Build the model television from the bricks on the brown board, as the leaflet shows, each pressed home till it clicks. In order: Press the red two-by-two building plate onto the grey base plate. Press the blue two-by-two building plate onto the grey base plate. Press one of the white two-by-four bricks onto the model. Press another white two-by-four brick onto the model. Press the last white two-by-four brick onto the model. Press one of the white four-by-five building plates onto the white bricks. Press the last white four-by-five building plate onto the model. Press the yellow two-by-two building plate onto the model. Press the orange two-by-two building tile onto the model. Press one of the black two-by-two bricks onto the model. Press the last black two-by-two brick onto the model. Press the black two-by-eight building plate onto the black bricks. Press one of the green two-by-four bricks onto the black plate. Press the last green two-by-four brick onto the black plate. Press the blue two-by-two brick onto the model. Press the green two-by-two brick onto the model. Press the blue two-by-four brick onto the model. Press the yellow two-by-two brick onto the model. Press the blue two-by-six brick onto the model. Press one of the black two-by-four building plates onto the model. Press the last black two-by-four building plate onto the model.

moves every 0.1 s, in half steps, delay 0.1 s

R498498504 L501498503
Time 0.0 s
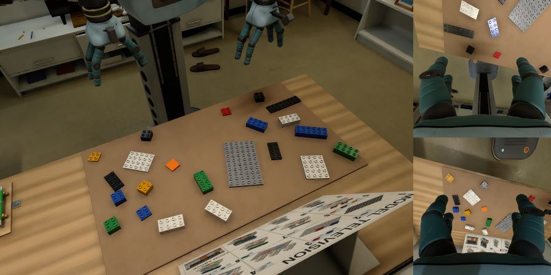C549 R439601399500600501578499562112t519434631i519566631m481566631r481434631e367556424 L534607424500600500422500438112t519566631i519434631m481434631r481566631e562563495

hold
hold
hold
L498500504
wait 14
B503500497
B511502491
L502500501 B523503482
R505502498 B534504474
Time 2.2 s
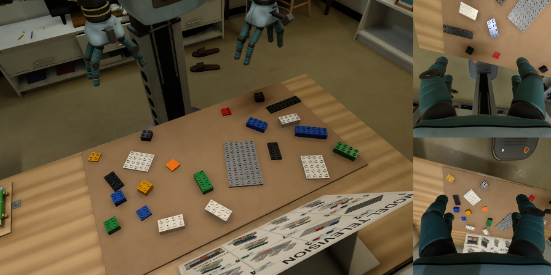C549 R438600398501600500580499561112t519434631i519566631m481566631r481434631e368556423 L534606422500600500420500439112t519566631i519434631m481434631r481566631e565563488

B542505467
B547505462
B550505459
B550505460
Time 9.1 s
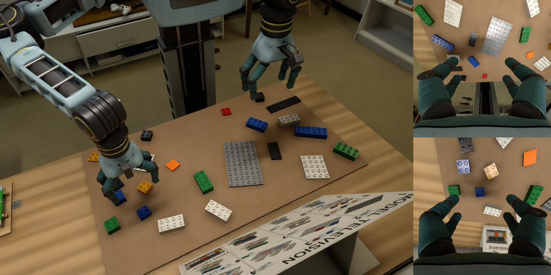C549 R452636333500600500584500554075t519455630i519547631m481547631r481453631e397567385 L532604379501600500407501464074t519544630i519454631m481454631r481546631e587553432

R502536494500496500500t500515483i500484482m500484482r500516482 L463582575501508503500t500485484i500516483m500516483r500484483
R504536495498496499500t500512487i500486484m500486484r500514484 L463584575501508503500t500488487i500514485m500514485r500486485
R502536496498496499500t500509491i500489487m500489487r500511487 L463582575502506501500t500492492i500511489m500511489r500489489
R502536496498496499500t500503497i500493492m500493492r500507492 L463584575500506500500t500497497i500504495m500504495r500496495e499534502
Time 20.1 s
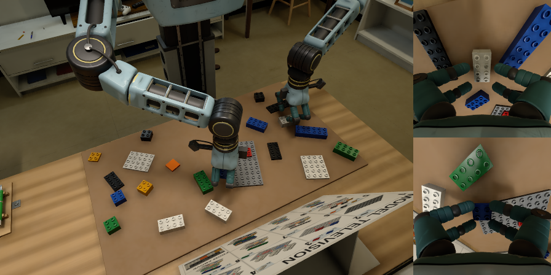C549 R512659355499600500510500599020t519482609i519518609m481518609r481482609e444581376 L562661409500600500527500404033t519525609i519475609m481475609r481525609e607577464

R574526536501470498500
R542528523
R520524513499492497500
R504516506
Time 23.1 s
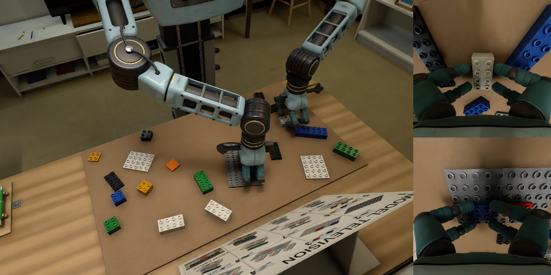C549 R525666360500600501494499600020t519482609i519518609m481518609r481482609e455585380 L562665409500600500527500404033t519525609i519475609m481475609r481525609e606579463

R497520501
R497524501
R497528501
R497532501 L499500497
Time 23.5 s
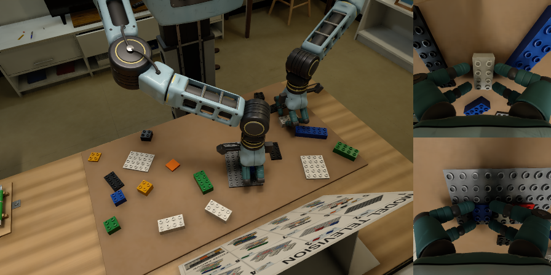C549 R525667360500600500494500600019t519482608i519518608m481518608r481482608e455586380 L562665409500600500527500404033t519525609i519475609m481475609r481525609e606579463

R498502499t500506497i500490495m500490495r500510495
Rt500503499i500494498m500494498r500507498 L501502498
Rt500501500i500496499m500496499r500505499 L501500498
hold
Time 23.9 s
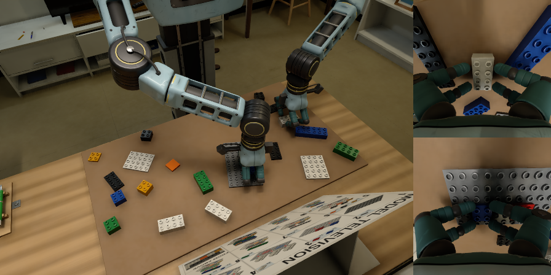C549 R525667360500600501494499600018t519484608i519518608m481518608r481482608e455586380 L562665409500600500527500404033t519525609i519475609m481475609r481525609e606579463

hold
hold
R497500501500498500500r500504499 Lt500492500i500508500m500508500r500492500
Rt500498500i500499499m500499499r500501499 Lt500488500i500512500m500512500r500488500
R497498501t500494501i500504500m500504500r500496500
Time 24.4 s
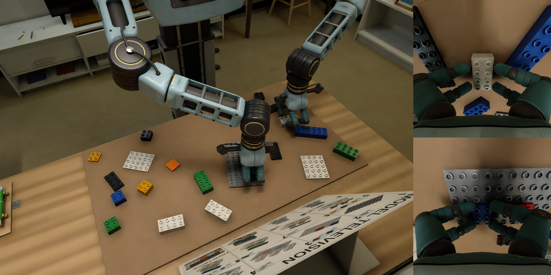C549 R525667360500600501493499600018t519483608i519518608m481518609r481482608e455586380 L562665409500600500527500404027t519521609i519478609m481478609r481522609e606579463

Rt500492502i500507501m500507501r500494501 Lt500499498i500503497m500503497r500497497
R497490501t500492502r500493501 Li500503496m500502496
R494482498t500493502r500494501 Lt500500496i500503495m500503495r500498495
R480470487500498500500t500495501 Lt500495498i500507497m500507497r500493497
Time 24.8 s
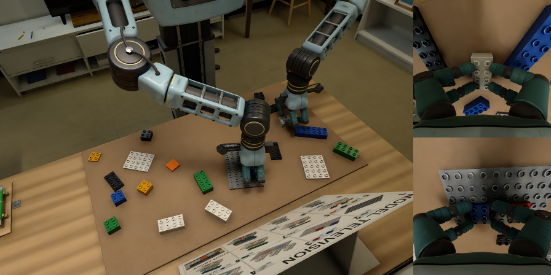C549 R525666360500600501493499600031t519476609i519523609m481524609r481476609e454585379 L562665409500600500527500404020t519518608i519482608m481482608r481518608e606579463

R460464472500496500500 L499498502
R433466449500494500500 L499488502t500494498i500508497m500508497r500492497
R408474430500492500500t500499500r500500499 L496478500t500494497i500509496m500509496r500491496
R389482415500488500500t500501500r500501500 L487462490500502500500t500493496i500510494m500510494r500491495
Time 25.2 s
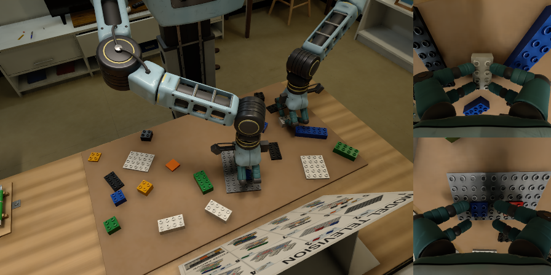C549 R518661355500600501491499600034t519474610i519525609m481525609r481475610e446582376 L562664409500600500527500404020t519518609i519482609m481482609r481518609e607579463

R377488407500486500500 L474450475500504500500r500490494
R370490402500486500500 L448450449500508500500i500511493m500511493
R369492400498486499500 L423458425500510500500t500492495i500512492m500512492r500489493
R371494400497488501500 L404472404500514500500
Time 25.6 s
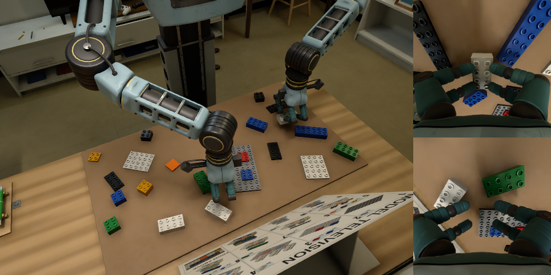C549 R501659342500600501484499599033t519475610i519525609m481525609r481475609e435580375 L559658405500600500525500403020t519518609i519482610m481482610r481518609e606578460

R376496405497488501500 L393484395500516500500t500491495i500513491m500513491r500488492
R391498420499490502500 L388490391500516500500
R410502435499492502500 L387494390500516500500t500491494i500514490m500515490r500486491
R438508456 L391498394497516501500
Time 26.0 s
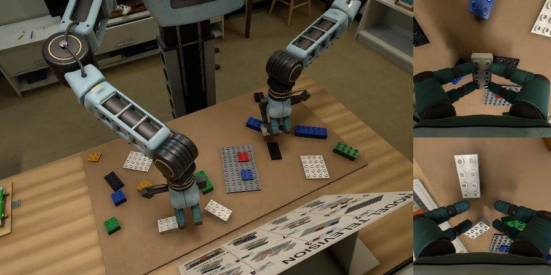C549 R480659326500600500478500597033t519475610i519525609m481525609r481476609e426578375 L542655389500600501517501402020t519518609i519482610m481482609r481518609e593580442

R463514475497496501500 L399502402497514501500t500490493i500515489m500516488r500485490
R481510488 L415514420497512501500
R493506497 L435524439497508501500t500489493i500517488m500517487r500484489
L461528464496506500500
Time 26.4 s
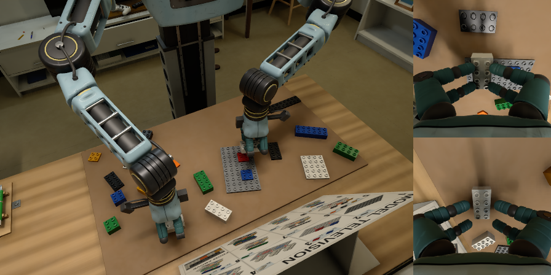C549 R472661320500600500475500597033t519475610i519525609m481525609r481476609e425579375 L524656371500600502509502400020t519518609i519482610m481482610r481518609e570582427

R501498503500500500500 L481526483
L495518496
hold
hold
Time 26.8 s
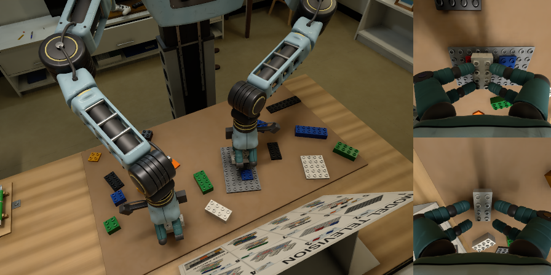C549 R472661320500600500475500597033t519475610i519525609m481525609r481476609e425579375 L520659368500600500507500400020t519518609i519482610m481482610r481518609e566584426

R500498504
hold
hold
hold
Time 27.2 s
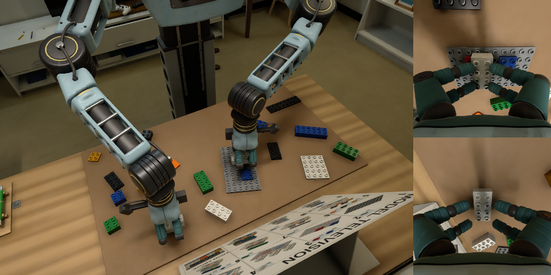C549 R472661320500600500475500597033t519475610i519525609m481525609r481476609e425579375 L520660368500600500507500400020t519518609i519482610m481482610r481518609e566584426

hold
hold
R503498503 L503498503
R505498504 L505498504
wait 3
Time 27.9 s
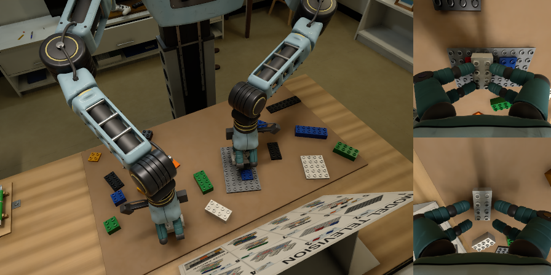C549 R472661320500600500475500597033t519475610i519525609m481525609r481476609e425579375 L520660368500600500507500400020t519518609i519482610m481482610r481518609e567584426

hold
L497494497
L492490488502498501500
L489492480503498499500
L486496477503498499500
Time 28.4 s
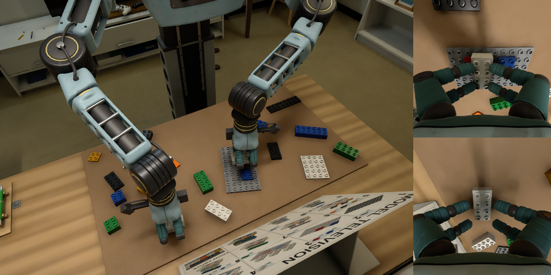C549 R472661321500600500475500597033t519475610i519525609m481525609r481476609e425579375 L520659367500600500507500400020t519518609i519482610m481482610r481518609e564583425

L490502483
L495504491
L499504497
hold
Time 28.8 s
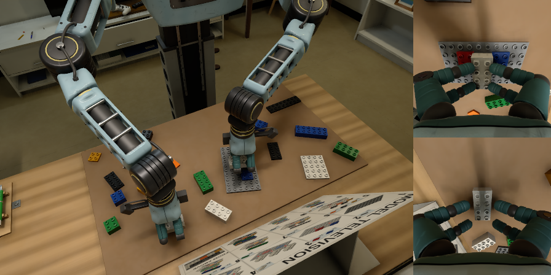C549 R472661320500600500475500597033t519475610i519525609m481525609r481476609e425579375 L518659364501600502508502400020t519518609i519482610m481482610r481518609e560583424

hold
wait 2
R498502504 L498502504
R498506504 L498506504499498502500
R498510504 L498508504
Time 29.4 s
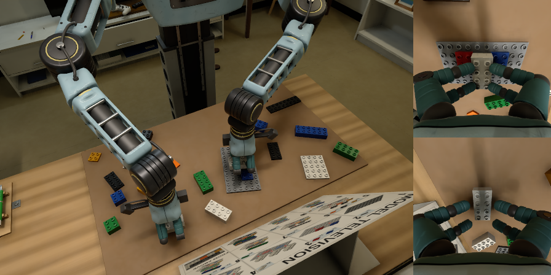C549 R472661320500600500475500597033t519475610i519525609m481525609r481476609e425579375 L518660364501600501508501400020t519518609i519482610m481482610r481518609e559584424

R501510503 L500508504i500517487m500518486
R501512503 L501506503
R499512502 L501504503
R498510504 L501502503
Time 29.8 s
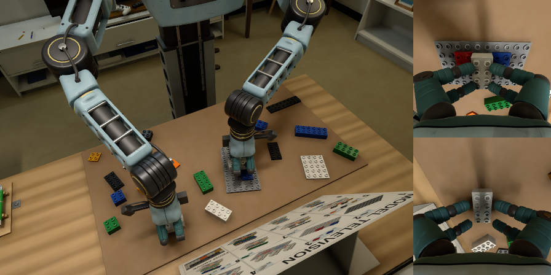C549 R472663320500600500475500597033t519475610i519525609m481525609r481476609e426580376 L518661364500600501509501400020t519518609i519482610m481482609r481518609e559584424

R498508504 L501502503
hold
R501502503
L501500503
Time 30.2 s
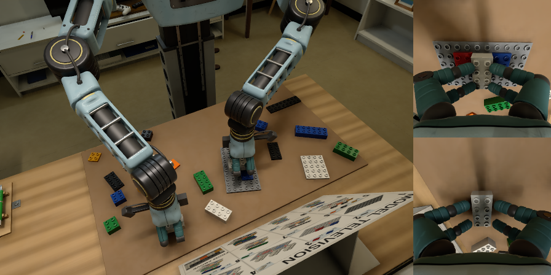C549 R472665321500600500475500597033t519475610i519525609m481525609r481476609e426581376 L518662364500600501509501400020t519518609i519482610m481482609r481518609e559585424

L501502503
L501504503
L501506503
L501510503
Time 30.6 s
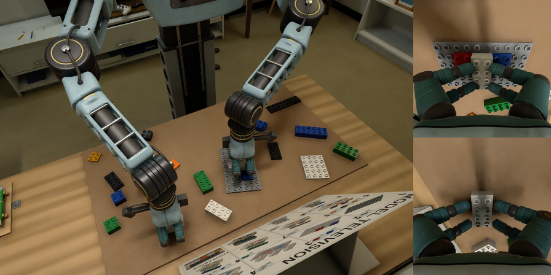C549 R472665321500600500475500597033t519475610i519525609m481525609r481476609e426581376 L518662364500600501509501400020t519518609i519482610m481482609r481518609e558585424

L501514503
L501518503
L501520503
L501524503m500517488
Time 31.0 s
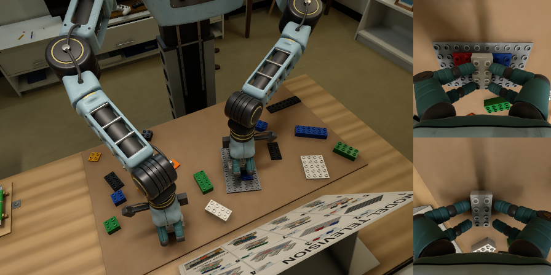C549 R472665321500600500475500597033t519475610i519525609m481525609r481476609e427581376 L518663364500600501509501400020t519518609i519482609m481482609r481518609e558585424

L501528503
L501530503
L501530503
L501534503
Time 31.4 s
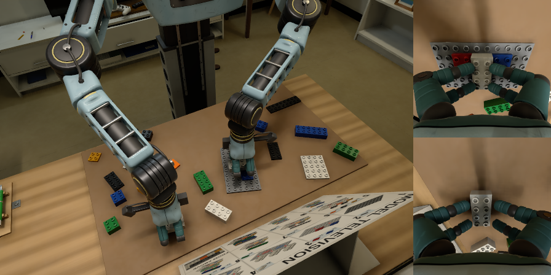C549 R472664321500600500475500597033t519475610i519525609m481525609r481476609e427581376 L518663363500600501509501400020t519517608i519482609m481482609r481518608e557585424

L500538504
L501502498500500500500
hold
hold
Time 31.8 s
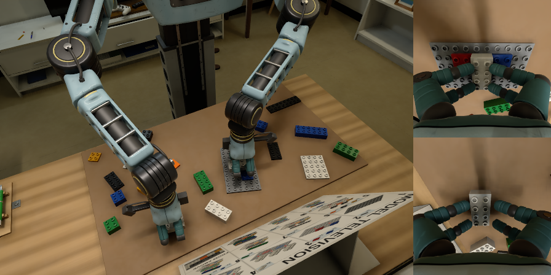C549 R472665321500600500475500597033t519475610i519525609m481525609r481476609e427581376 L518663363500600501509501400020t519517608i519481608m481481608r481517608e557585424

hold
hold
hold
R501500503t500506500i500493500m500493500r500507500 Lt500492495i500513492m500513492r500488492
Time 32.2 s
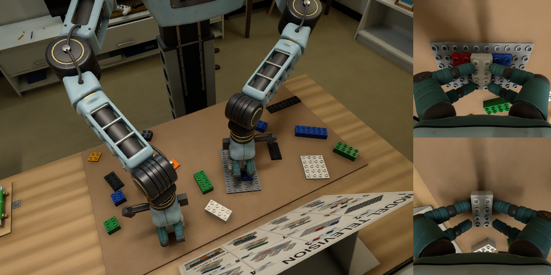C549 R472665321500600500475500597033t519475610i519525609m481525609r481476609e427581376 L518663363500600501509501400020t519517608i519481609m481481609r481517608e558585424

R499502502t500511500i500488500m500488500r500512500 L502500501t500498499i500504498m500504498r500496498
Rt500511500 Lt500501500i500499500m500499500r500501500
Rt500503497i500496497m500495497r500505497 L502498501t500504500i500496500m500496500r500504500
Rt500504497i500494496m500494496r500505496 L501490503t500506500i500494500m500494500r500506500
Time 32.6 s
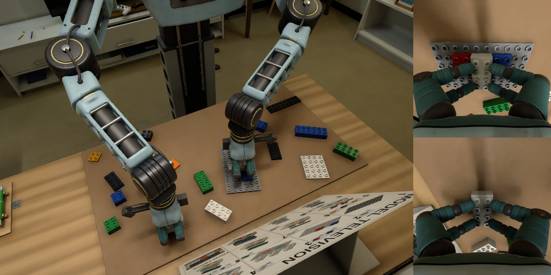C549 R472664320500600500475500597020t519483611i519518611m481518611r481482611e426581376 L518663363500600501509501400022t519518608i519480609m481480609r481518608e558585424

Rt500504496i500493495m500493495r500506495 L506482502500504500500t500508502i500493502m500493502r500508502
Rr500507496 L523472503500518500500i500496501
R501500503t500505497i500492495m500492495 L545468502500538500500m500498501
R501490503r500508495 L573472503500562500500
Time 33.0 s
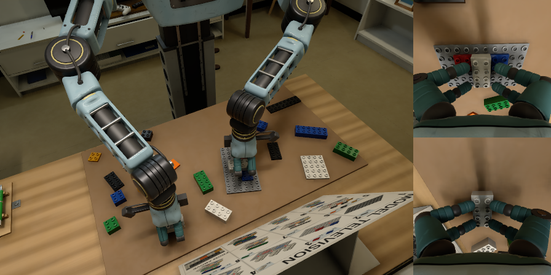C549 R472665320500600500475500597020t519482609i519518609m481518610r481482609e426581376 L519661363500600501503501400035t519525610i519475610m481474610r481525610e559584424

R502478505t500506497i500491495m500491495r500509495 L597480503500582500500
R510458517t500506496i500490494m500490494r500509494 L616488504500600500500
R523444536500502500500 L627494505499608502500
R545446567500506500500t500507496i500489493m500489493r500511493 L633498505500614500500
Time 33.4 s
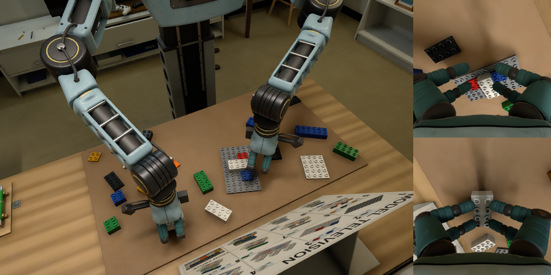C549 R473660322500600500475500597020t519482609i519518609m481518610r481482609e423578376 L537657362500600501451500413035t519526610i519475610m481474610r481526610e573580427

R567454597500508500500 L634498503500616500500
R583468621500510500500t500508495i500488492m500488492r500512492 L631500505500614500500
R592478634502510501500 L627502505500608500500
R598484641502510501500i500486491m500486491r500513491 L611504505498596499500
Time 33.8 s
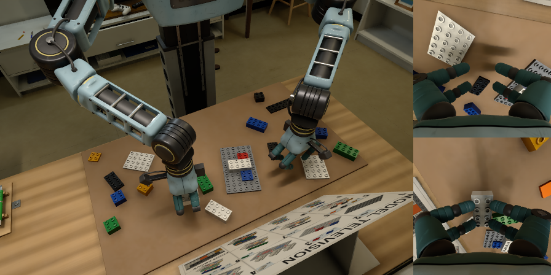C549 R486654339500600499480501598020t519482609i519518609m481518610r481482609e421576375 L559658362500600501409500459035t519526610i519474610m481474610r481526610e581579431

R599488643503510499500t500509494m500486490r500514490 L592506505498580499500
R598490645503512499500i500485490m500485490 L564512504498556499500
R598492645503512499500 L538516503500536500500
R594498639503510499500t500510493i500484489m500484488r500515489 L521512502
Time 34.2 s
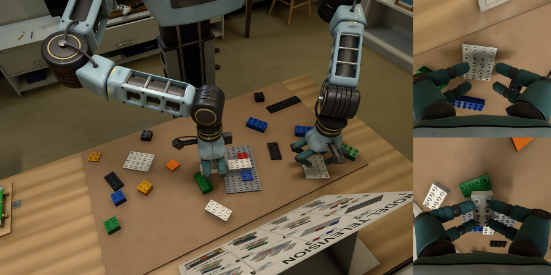C549 R502652361500600499486501599020t519482609i519518609m481518610r481482609e429579375 L571659362500600500400500494035t519526610i519474610m481474610r481526610e584579433

R587510627501510498500i500484488r500516488
R566528599e570524511
R545544567500506500500
R525546539 L497500503
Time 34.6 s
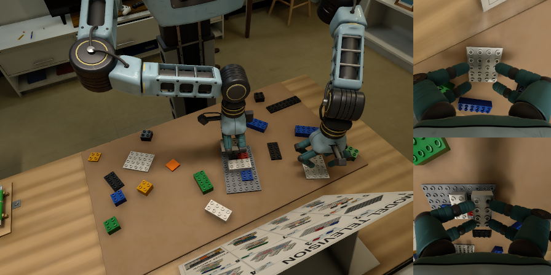C549 R515656378500600499491501600020t519482609i519518609m481518610r481482609e440583376 L572660362500600500400500498035t519526610i519474610m481474610r481526610e584579433

R509536519
R503522508501500498500
hold
hold
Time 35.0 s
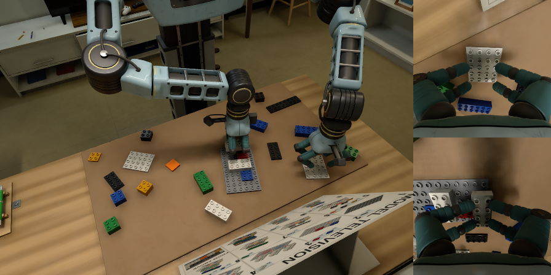C549 R516660380500600500491500600020t519482609i519518609m481518610r481482609e442585377 L572661362500600500400500498035t519526610i519474610m481474610r481526610e584579433

Rt500511493i500483488m500483487 L499498502
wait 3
R497498501
R496498498 L497498501
hold
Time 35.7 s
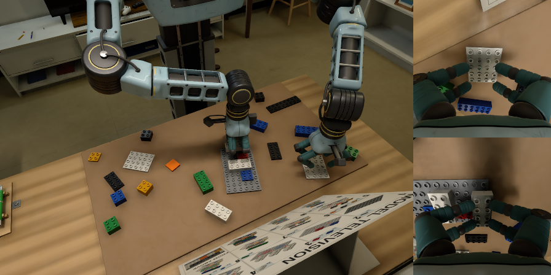C549 R516661380500600500491500600020t519482609i519518609m481518610r481482609e442585377 L572660362500600500400500498035t519526610i519474610m481474610r481526610e584579433

hold
hold
R499500502
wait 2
R500500500
R501502498500498500500
R502504496
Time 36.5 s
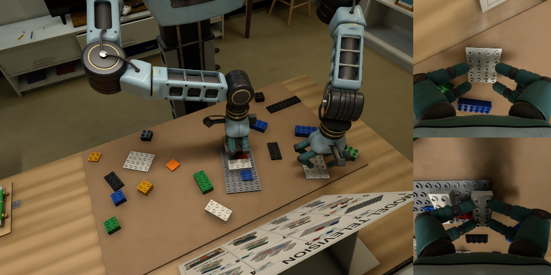C549 R516661380500600500491500600020t519482609i519518609m481518610r481482609e442585377 L572660362500600500400500498035t519526610i519474610m481474610r481526610e583579433

R501506498
hold
R500504500
hold
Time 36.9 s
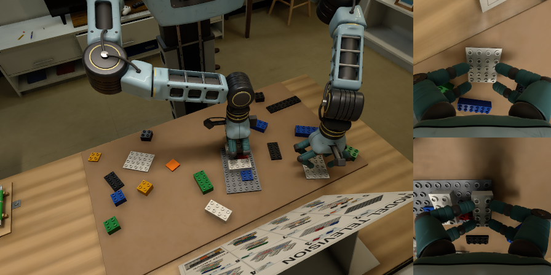C549 R516662379500600500490500600020t519482609i519518609m481518610r481482609e442585377 L572660362500600500400500498035t519526610i519474610m481474610r481526610e583579433

R498502499
R497504501
R499506502
R499508502
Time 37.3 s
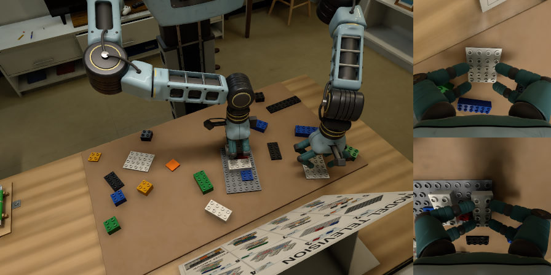C549 R516662379500600500490500600020t519482609i519518609m481518610r481482609e442586377 L572660362500600500400500498035t519526610i519474610m481474610r481526610e583579433

R499510502
R499514502
R499518502
R499522502
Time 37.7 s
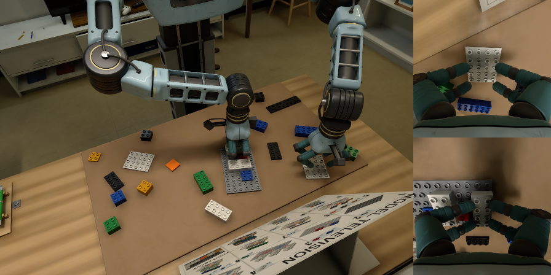C549 R516662379500600500490500600020t519482609i519518609m481518609r481482609e443586377 L572660362500600500400500498035t519526610i519474610m481474610r481526610e583579433

R499526502
R499528502 L500500500
R499528502
R499532502
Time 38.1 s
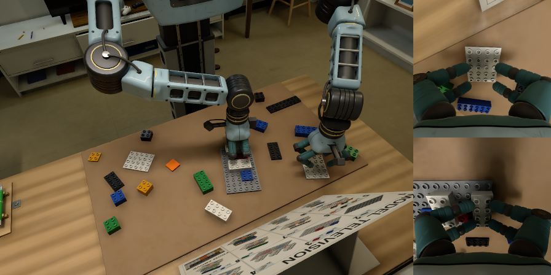C549 R516663379500600500490500600020t519482609i519518609m481518609r481482609e443586378 L572660362500600500400500498035t519526610i519474610m481474610r481526610e583579433

R499536502501500503500
R499540502
R500500500502500501500
R503502499500500500500
